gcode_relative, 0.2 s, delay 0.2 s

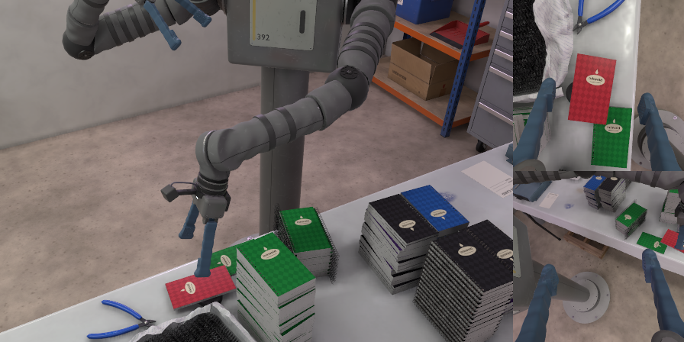R 306 -192 448, 15 72 -68, 96 -26 -6, 124. L 697 -86 108, 24 -21 -95, -84 -54 -10, 122. Camera 1462 204 934, -79 -16 -60, -20 98 1

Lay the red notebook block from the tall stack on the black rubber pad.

T2 G91 G1 X-4.4 Y-2.1 Z8.1 A0.0 B0.0 C0.0 S124.0
